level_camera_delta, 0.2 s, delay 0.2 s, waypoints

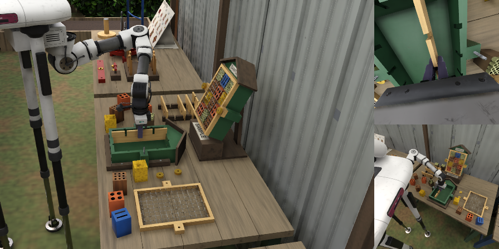R -154 896 1424, -1 100 9, -22 -9 97, 8. Base. Camera 1730, 3 51 86, 100 -6 0

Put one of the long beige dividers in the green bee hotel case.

R500505501492500498492 B500500500
